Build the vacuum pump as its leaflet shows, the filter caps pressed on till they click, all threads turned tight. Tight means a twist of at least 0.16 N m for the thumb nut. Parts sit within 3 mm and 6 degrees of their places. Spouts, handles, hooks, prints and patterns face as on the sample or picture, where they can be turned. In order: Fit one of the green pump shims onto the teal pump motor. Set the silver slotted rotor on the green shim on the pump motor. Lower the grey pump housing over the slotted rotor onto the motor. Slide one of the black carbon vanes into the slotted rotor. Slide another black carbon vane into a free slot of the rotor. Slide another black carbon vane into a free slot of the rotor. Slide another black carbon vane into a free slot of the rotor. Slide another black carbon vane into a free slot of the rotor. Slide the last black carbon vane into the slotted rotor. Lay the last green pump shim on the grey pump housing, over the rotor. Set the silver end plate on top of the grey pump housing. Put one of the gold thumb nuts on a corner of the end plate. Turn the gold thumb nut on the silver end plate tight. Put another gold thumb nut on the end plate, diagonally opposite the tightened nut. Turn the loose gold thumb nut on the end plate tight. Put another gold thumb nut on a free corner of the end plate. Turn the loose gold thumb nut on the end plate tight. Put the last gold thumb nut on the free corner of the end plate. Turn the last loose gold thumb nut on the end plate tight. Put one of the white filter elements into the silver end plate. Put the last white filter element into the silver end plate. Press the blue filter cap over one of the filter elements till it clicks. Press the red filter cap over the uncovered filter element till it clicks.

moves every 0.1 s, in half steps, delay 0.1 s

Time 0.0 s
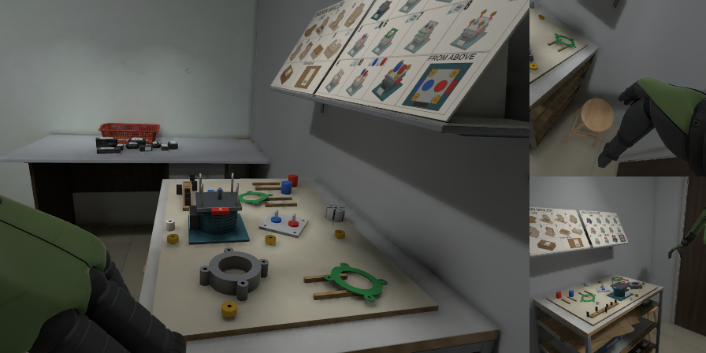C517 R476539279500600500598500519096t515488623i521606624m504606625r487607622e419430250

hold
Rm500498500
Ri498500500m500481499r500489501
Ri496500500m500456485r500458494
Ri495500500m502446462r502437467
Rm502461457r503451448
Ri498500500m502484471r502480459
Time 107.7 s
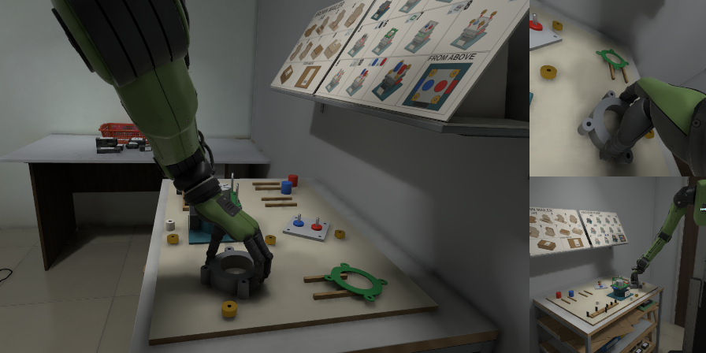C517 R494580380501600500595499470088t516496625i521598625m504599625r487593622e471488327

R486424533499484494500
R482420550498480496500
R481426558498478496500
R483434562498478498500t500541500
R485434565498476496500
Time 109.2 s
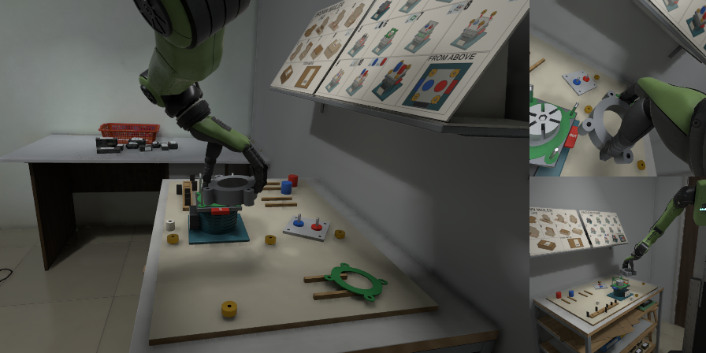C517 R489551401509600500600491501088t515495625i521598625m504599625r487593622e482480334

hold
hold
hold
R488484517500494500500
R478476534500486502500
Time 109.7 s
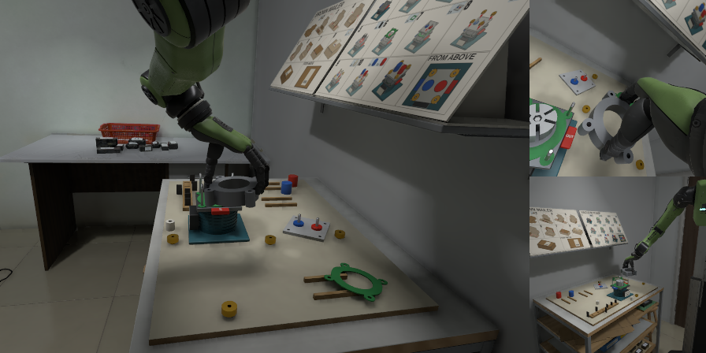C517 R489550401509600500600491502088t514495625i521598625m504599625r487593621e482480334

R470474553500478504500
R466476567499474506500
R465480575499474506500
R467484575501474506500
R472490569501474506500
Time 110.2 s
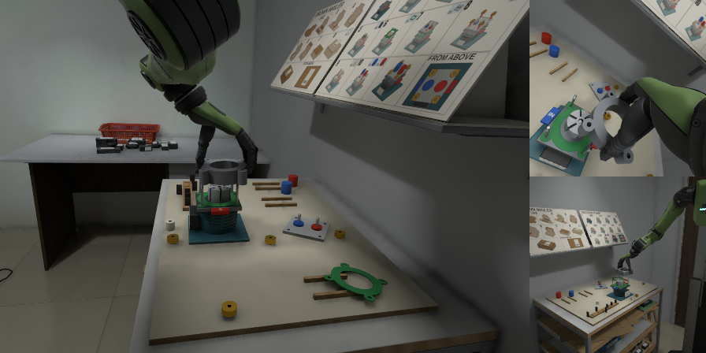C517 R481546419503600501597496525088t514495625i521598625m504599625r487593622e478487342

R475498560499474506500
R484510534500482504500
R490516513500490504500
R496510500498494502500
hold
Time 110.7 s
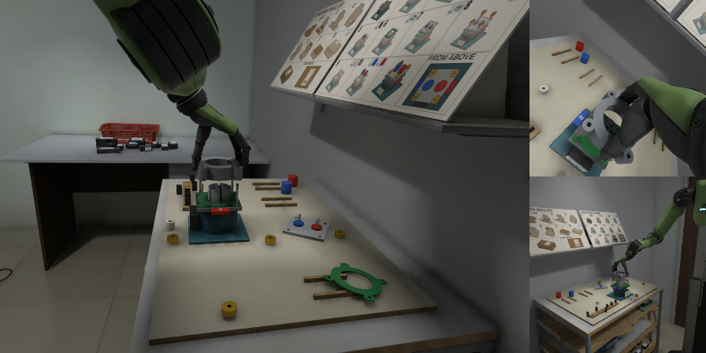C517 R478549428500600500592500539088t514495625i521598625m504599625r487593622e474491346

hold
hold
Rt501539500r500494501
hold
hold
R494492499
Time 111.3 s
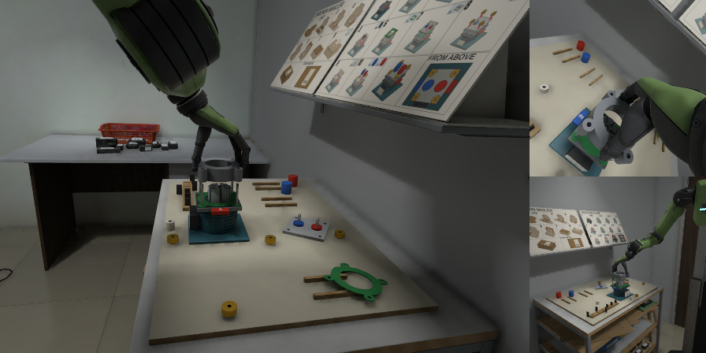C517 R478549428500600500592500539088t515495625i521598625m504598625r487593622e474491346

hold
hold
hold
R498496498498504500500
R500496498498506500500
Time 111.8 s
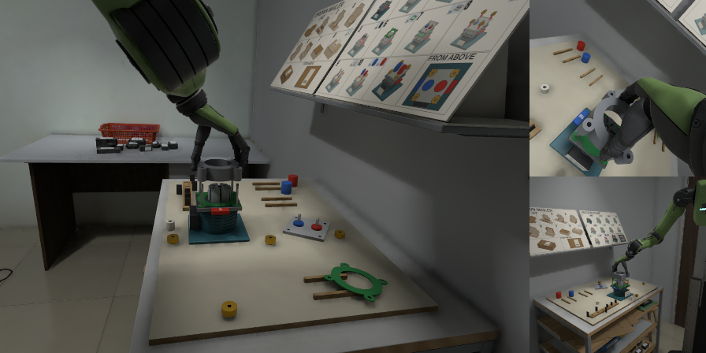C517 R478549428500600499593500538088t515495625i521598625m504598625r487593622e473491346

R498494500498504500500
hold
R496494498
hold
hold
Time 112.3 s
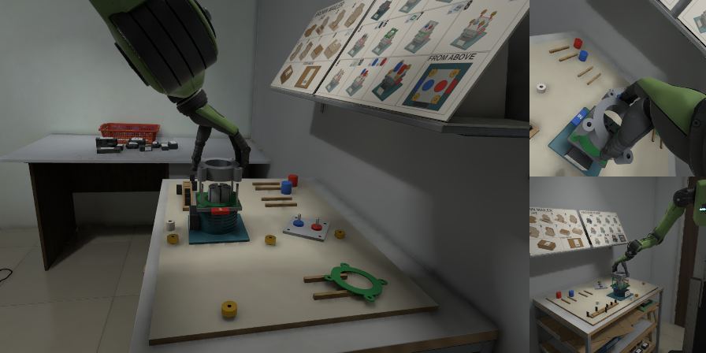C517 R478549428500600498593501536088t515495625i521598625m504598625r487593622e473492347

hold
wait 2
R496496500
hold
R496498500
R496498500e500506502
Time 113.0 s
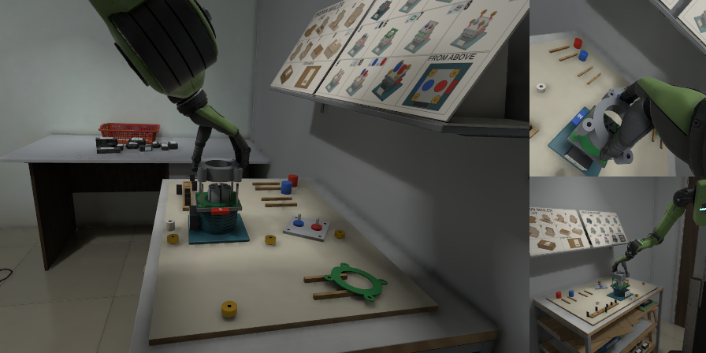C517 R478550428500600498593501536088t515495625i521598625m504598625r487593622e473492347

R496500500e500510502
R496500500e500508500
R498500500e500508500
R496500500e500508500
R496500498e500510500
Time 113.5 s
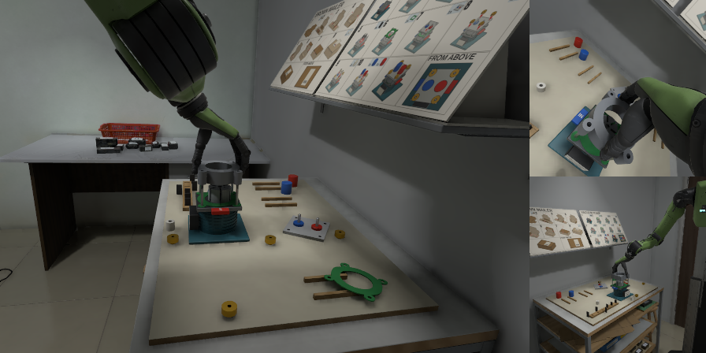C517 R478551428500600498593501536088t515495625i521598625m504598625r487593622e473494347

R496502500e498510500
R496502500e500512500
R496504500e498512500
R496504498t500538501i498473501r501495500e500510500
R496504498e500512500
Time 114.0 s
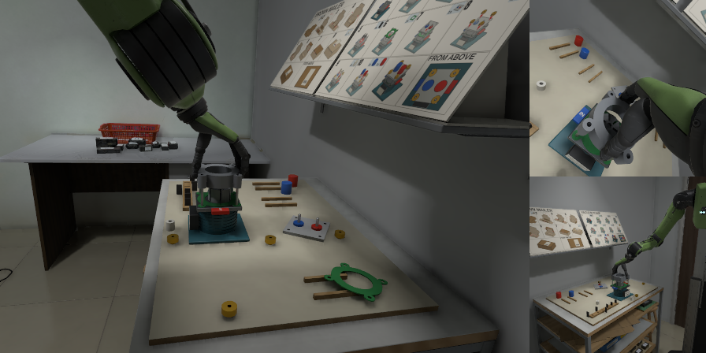C517 R478554428500600498593501536088t515495625i521598625m504598625r487593622e473496347

R496502500e500512500
R496504500e498512502
R496504500e500512502
R496506500e500512500
R496504500e500512500
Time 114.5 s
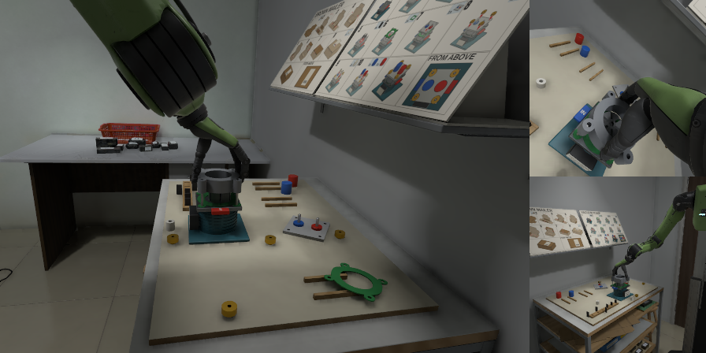C517 R478556428500600498593501536088t515495625i521598625m504598625r487592622e473499347

R496504498e500512500
R496504500e500512500
R496506500e500512502
R496504500e500512502
R496504500e500512500
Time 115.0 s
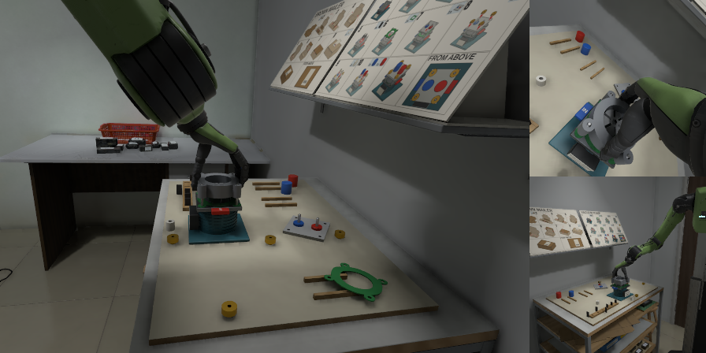C517 R478559428500600498593501536088t515495625i521598625m504598625r487592622e473502347

R496504500e500512500
R496504500e498512500
R496502498e500512500
R496502498e500510500
R496502500e498510500
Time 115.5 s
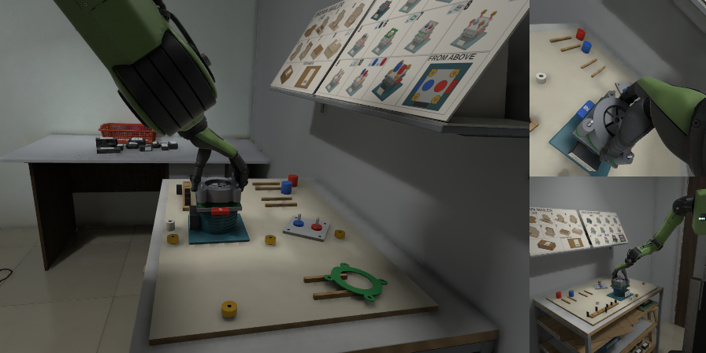C517 R478562428500600498593500536088t515495625i521598625m504598625r487592622e473504347

R496502500e498510502
R496500500e500510500
R496500500e498508500
Re498506500
R496498498
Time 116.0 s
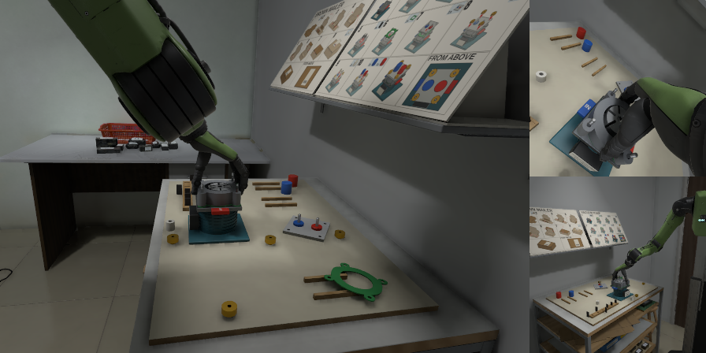C517 R478563428500600498593501536088t515495625i521598625m504598625r487592622e473506347

R496498498
hold
R496498500e500508502
hold
R496498500
hold
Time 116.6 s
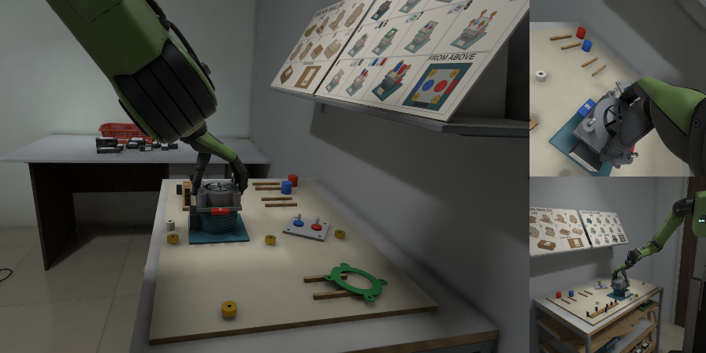C517 R478563428500600499593500536088t515495625i521598625m504598625r487592622e473506347

hold
R496504500t500519503i499487502m501493501r500498500
Rt500499500i500499500m500499500r500499500
Rt500499500i500502500m500502500r500502500
Rt500499500i500502500m500503500r500503500
Rt500499500i500502501m500503500r500504500
Rt500495498i500506499m500507500r500510500
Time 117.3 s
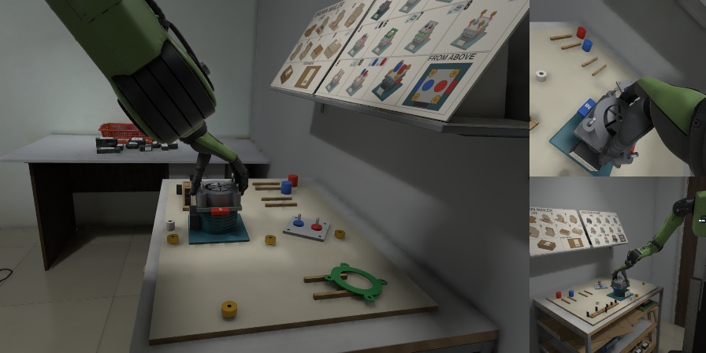C517 R478564428500600499593500536096t514491624i521602625m504601625r487595622e473506347

Rt501494497i500506498m500506499r501512499
Rt501498499i500505498
Ri500501500
hold
hold
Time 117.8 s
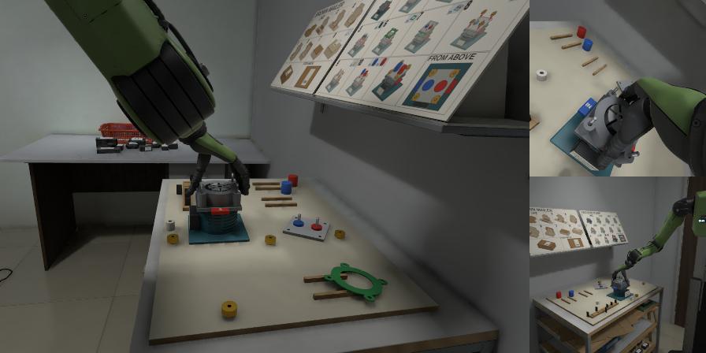C517 R478564428500600498593501536096t515487622i521608623m504607625r488607621e473507347

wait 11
R500500500
R502500500
hold
hold
hold
R498472500500502496500
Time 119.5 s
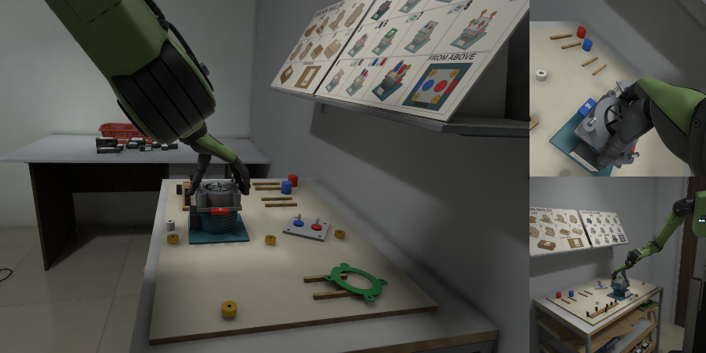C517 R478564428500600498593501536096t515487622i521607624m504607625r488607621e473507347

R498450500501504492500
R498464500
R498488500
hold
R500500500
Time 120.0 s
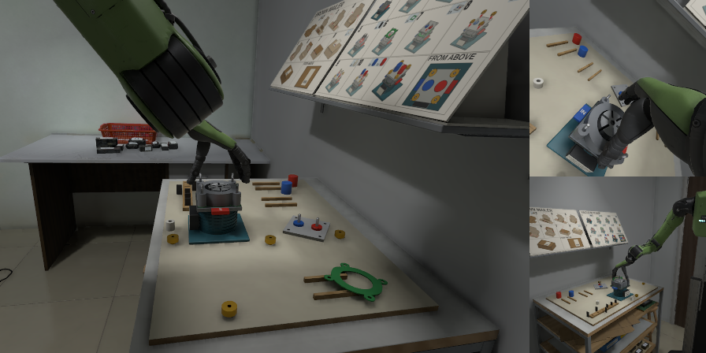C517 R478557427503600499594497535096t515487622i521607624m504607625r488607621e475505348

hold
Ri499499500m500493501r500499500
Ri497499500m500467495r500480501
Rt500501501i496499500m501445475r500448488
Ri496500500m502450456r502438458
Rm503473462r503460449
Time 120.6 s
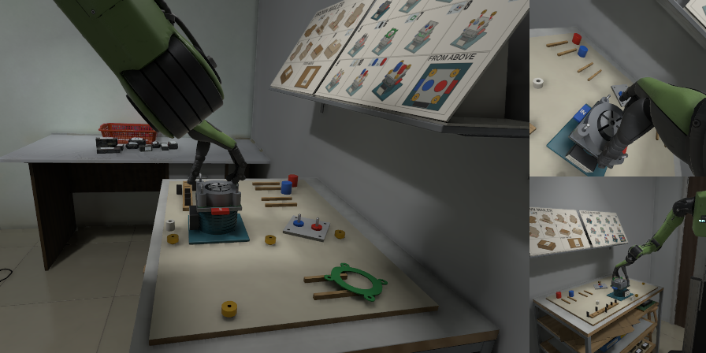C517 R478557427503600499594497535076t515488623i517606624m505551599r488553605e475505348

Rm501492479r502487465
Ri499499500m500498493
Rm500500495r500500494
R498496502t500503501i500496501
R487482511500494500500t500511501i500489501
